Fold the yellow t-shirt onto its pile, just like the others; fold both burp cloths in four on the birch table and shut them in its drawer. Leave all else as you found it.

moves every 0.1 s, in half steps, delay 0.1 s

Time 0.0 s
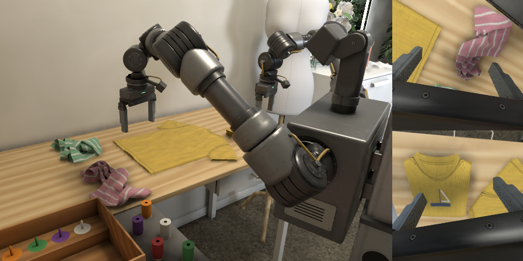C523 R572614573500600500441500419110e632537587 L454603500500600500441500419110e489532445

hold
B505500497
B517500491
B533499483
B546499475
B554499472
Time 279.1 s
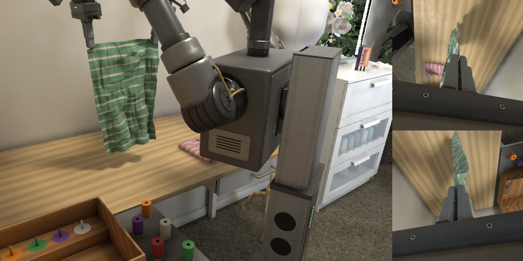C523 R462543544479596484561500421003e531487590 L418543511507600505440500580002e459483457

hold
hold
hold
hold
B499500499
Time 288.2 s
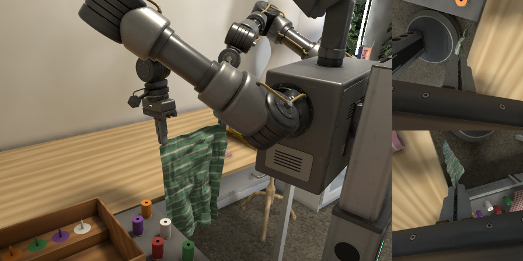C523 R522606505492597477561486422003e560522572 L476605471512599492441514579002e456512420

R485542517507500505500 L484542518507500505500
R485542520508500507500e488516497 L485542520508500507500
R483542524508502507500 L485542522508500507500
R483542524508502507500 L485542522508500507500
R482542525508502507500 L482542525508500507500
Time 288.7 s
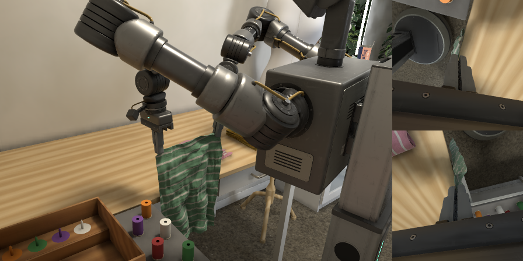C523 R518616510487598482561493421003e556527572 L472616476507600497440507580002e453519424

R480540526508500507500 L478540528509498508500
R478540528509500508500 L477540529509498508500
R478538530511502507500 L477538529509500508500
R477536532511502507500 L477536532509500508500
R475536533509502508500 L475534533509500508500e493522521
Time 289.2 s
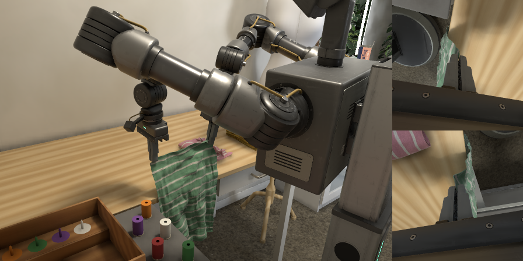C523 R512625517482598490560503420003e554533572 L467625483501600504440498580002e450526428

R473534537509500508500 L473534537509500508500
R470532539509502508500 L472532538511500507500e490532513
R468530541511502507500 L470530539511500507500e486544508
R468528541511502507500 L468528541512500508500e489542512
R468526543511502507500 L467526545510500510500
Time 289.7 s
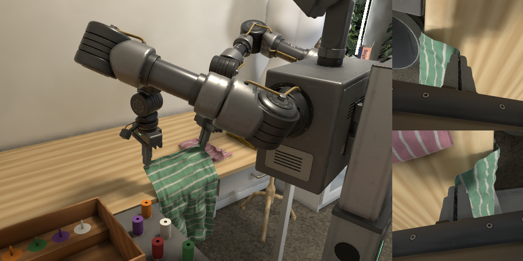C523 R505633526476597498559513420003e552538573 L460633492495599512440488579002e448534432

R466524547509502508500e498510501 L465524546510500510500
R464520552510502510500e500512503 L465520549510500510500
R463518550510500510500e500512503 L463518550510498510500
R463518550511500507500 L462518551510498510500
R460518553511502507500 L458516554509500508500
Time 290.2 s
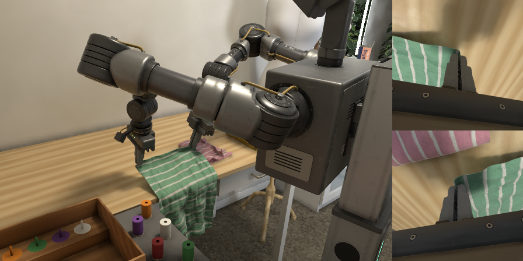C523 R496638538470595505557523421003e552542574 L451638503488597519441477577002e447539438

R460516555509502508500 L460516555509500508500
R458512557510502510500 L458512557512500508500
R458510559510502510500 L459512558512500508500
R457510558511500507500 L457508558510500510500e507516531
R457510558511500507500 L457510558509500508500e510516538
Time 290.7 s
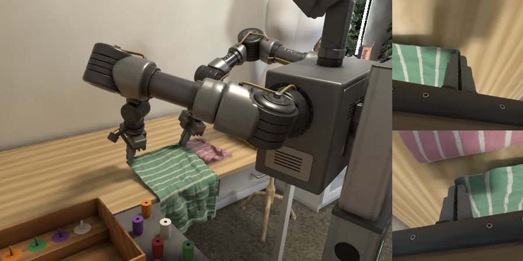C523 R486642551464592514554533423003e552546576 L441642517482595527443467575002e448545445

R455508559509500508500 L455508559509500508500
R456508561509502508500e496512498 L456508561509500508500
R455506562508502507500e493510495 L455506562509500508500
R455506559508502507500 L455506562509500508500
R456506561508502507500 L455506559508498507500
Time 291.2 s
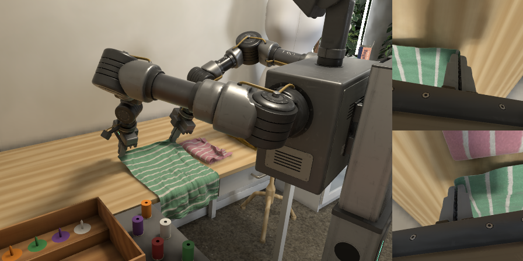C523 R475644565459589520552541425003e551549575 L430644531476591533445459573002e451550454

R458506559508502507500 L457504558508498507500e513536536
R458504559508502507500 L457504558508500507500e515538534
R458504554508500507500 L460504555508500507500
R458502554508500507500e492534496 L458504554508500507500
R460502553508500507500e491534495 L461502554508500507500
